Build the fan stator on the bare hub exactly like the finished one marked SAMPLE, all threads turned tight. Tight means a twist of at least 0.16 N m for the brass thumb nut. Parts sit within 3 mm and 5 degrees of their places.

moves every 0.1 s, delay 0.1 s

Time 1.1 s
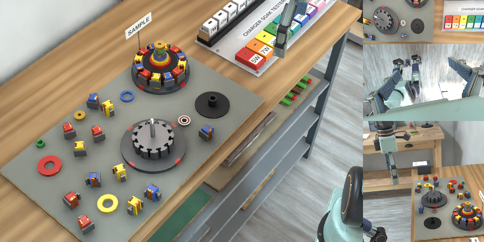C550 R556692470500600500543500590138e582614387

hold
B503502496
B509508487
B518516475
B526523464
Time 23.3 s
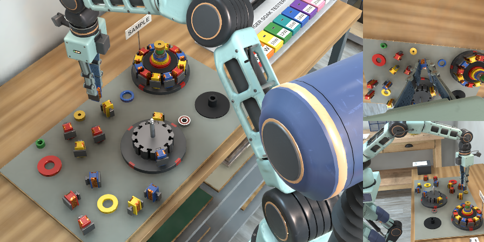C550 R445744480500600501538499593019e514650433

R530499453499534500500
R531500453499535499500e518466468
R530500455498534499500
R527500459498531499500
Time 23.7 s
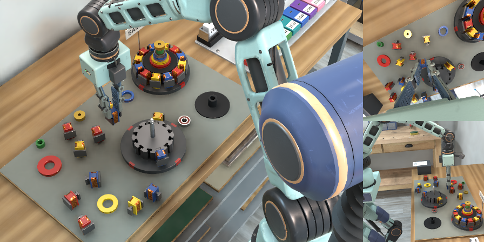C550 R459743460500600501579500562019e523633419

R521500469499523499500
R513500480499515499500
R506504490499508500500
R502507496
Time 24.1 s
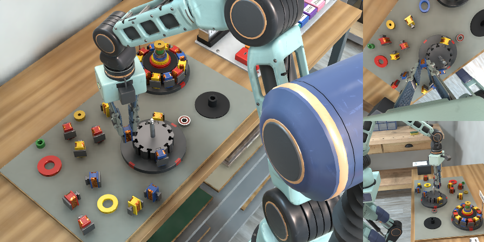C550 R466743449500600500594500535019e527625408

hold
hold
R500500500
hold
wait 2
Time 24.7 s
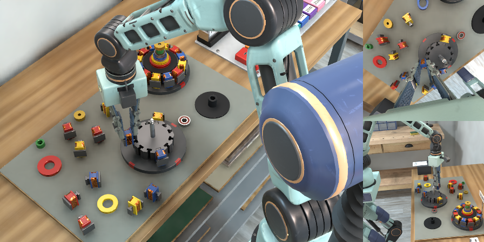C550 R467745448500600500594500534019e527625408

R500500501500500499500
R500500501501500498500
R500502501
R500504501
R500505501
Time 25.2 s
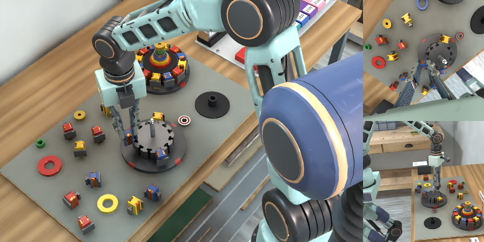C550 R467745448502600501594498534019e526626408

R500505500
R500506499
R500506499
R500506500
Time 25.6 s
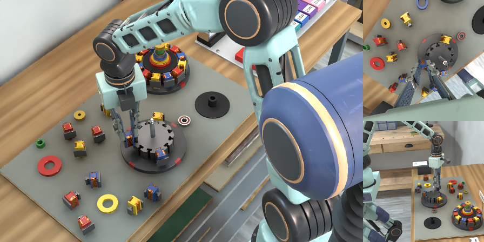C550 R467748449502600501594498534019e526626409

R500505500
R500505500
R500505500
R500506500
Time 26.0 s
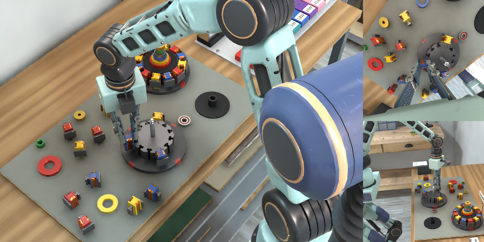C550 R467750449502600501594498534019e525627410

R500506500
R500506500
R500505500
R500505500
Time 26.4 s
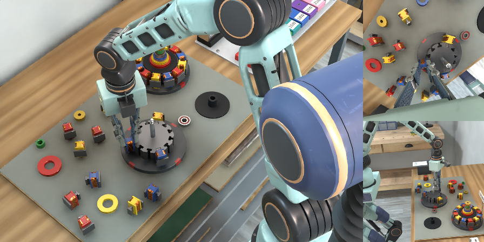C550 R467753449502600501594498534019e524628412

R500503501
hold
hold
R500500500
hold
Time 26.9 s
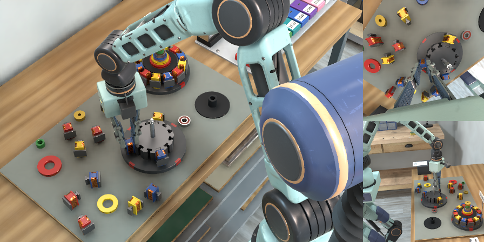C550 R467754449502600501594498534019e523629412

hold
hold
R500500500500500500511
hold
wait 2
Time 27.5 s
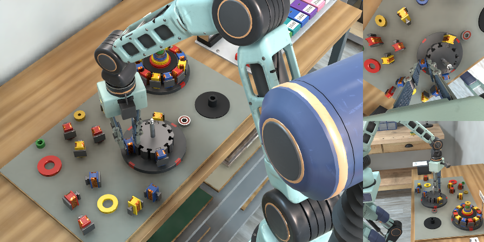C550 R467754449502600501594498534030e523628412

hold
hold
R499493500
R498486498500499500500
R493487491500497500500
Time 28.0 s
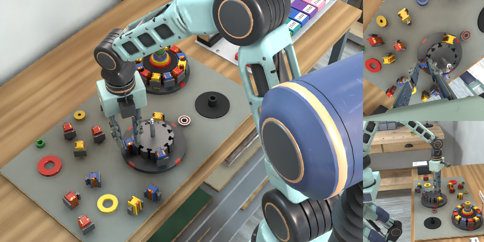C550 R466752449502600501594498534030e524628411

R486494483500495500500
R475497472500491500500
R467498462499487500500
R462499456499485500500
